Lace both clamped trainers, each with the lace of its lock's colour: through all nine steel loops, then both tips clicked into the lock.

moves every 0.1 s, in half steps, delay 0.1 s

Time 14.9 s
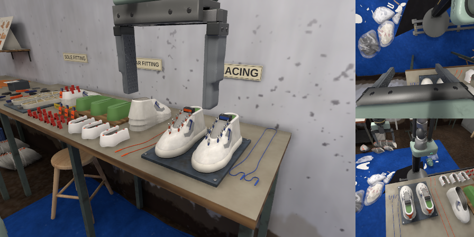C521 R501522314500600500417500556110e412447316

hold
B500495500
B500484500
B500469500
B500456500
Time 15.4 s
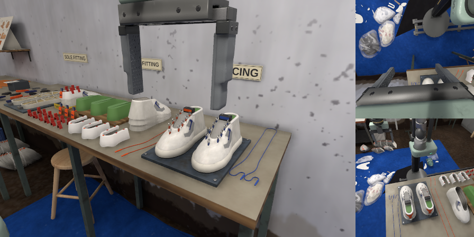C521 R505522312500600500417500556110e414447314

B500447500
B500444500
B500446500
B500454500
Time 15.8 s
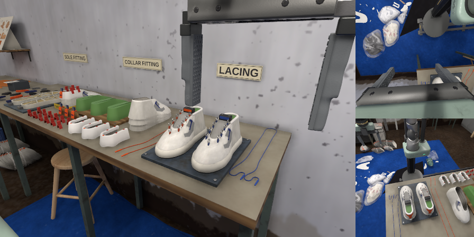C521 R524522299500600500417500556110e433447302

B500466500
B500480500
hold
hold
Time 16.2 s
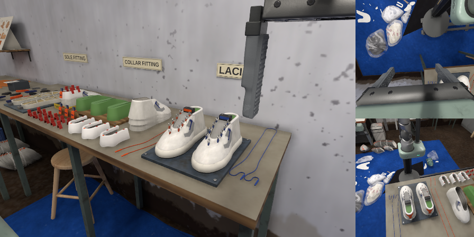C521 R536522291500600500417500556110e446447293

hold
hold
hold
hold
R506508528502498499460
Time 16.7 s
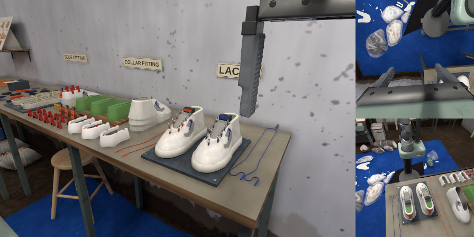C521 R535522292500600500417500556110e446447293

R511520558505494497460
R517528582505492497460
R520532595507492498460
R522534606509492496460
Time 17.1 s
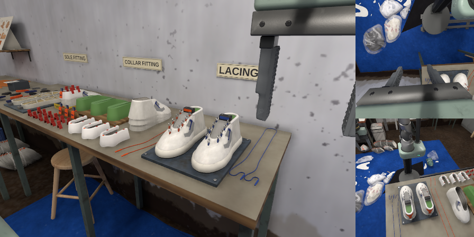C521 R537526303502600503415500552066e448447294

R520534606509490496476
R520534606509490496500
R522536606509490496500
R520536604508490494500
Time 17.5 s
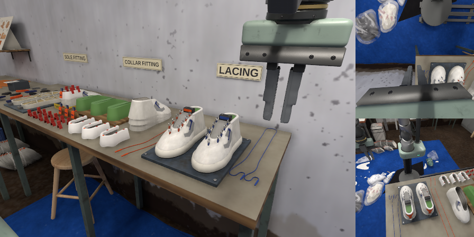C521 R541534326503600509411499546012e456449299

R520534606508490494500
R520534606509490496500
R522536604509490496500
R522534604509492496500
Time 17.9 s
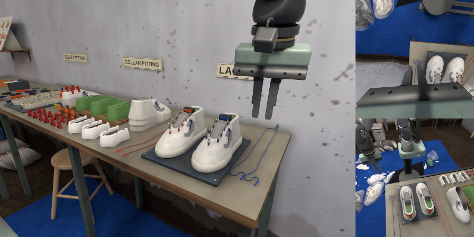C521 R546542350506599515408499539012e465453305

R519532601509492496500
R515526582507492496500
R512518559505494497500
R505510530
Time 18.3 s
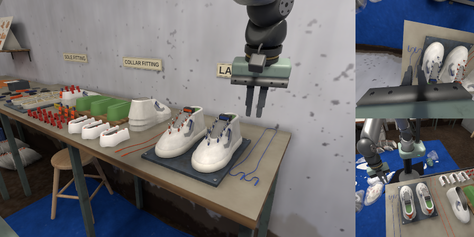C521 R550549371507597522406500533012e474459313

R502504509
hold
hold
hold
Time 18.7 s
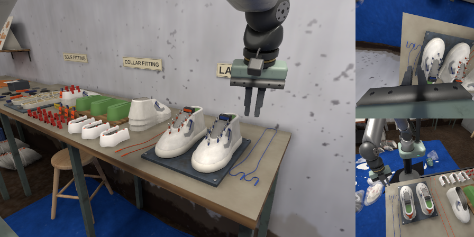C521 R551550375507597523405500532012e476461315

hold
R500498500
Re498508493
hold
Re495514495
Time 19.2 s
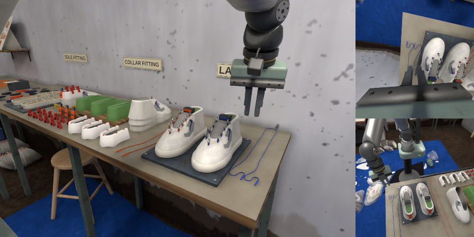C521 R551550375507597523405500532012e476461314

Re493518496
Re493520496
Re490520498
Re490524498
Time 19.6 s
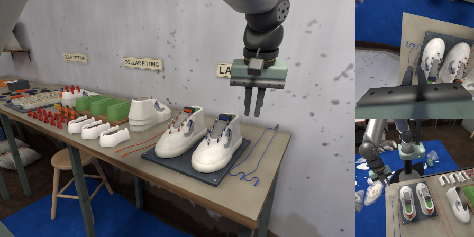C521 R551550375507597523405500532012e475465314

Re491528496
R500498500500500500500e493528496
Re493530496
Re493534496
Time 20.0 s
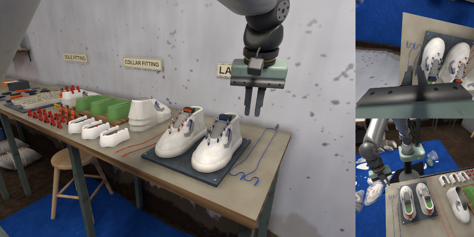C521 R551549375508597523405500532012e473471313

Re492536498
Re492536498
R500500500e494536499
Re494536499
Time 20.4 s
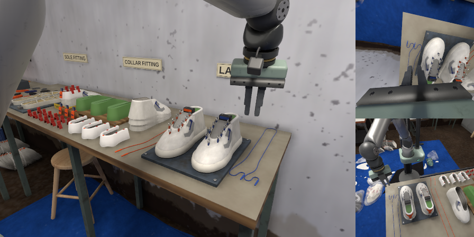C521 R551549375508597523405500532012e471478313

Re496536499
Re496536499
Re498538500
Re498540500
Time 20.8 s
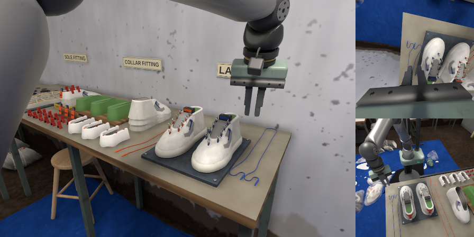C521 R551549375508597523405500532012e471487312

Re498540500
Re500540500
Re500540502
Re501540502
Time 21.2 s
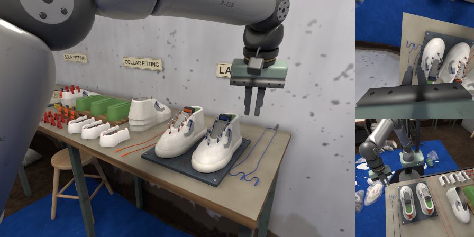C521 R551549375508597523405500532012e470495312

Re501540502
Re503542503
R500502500e505544503
Re505544503
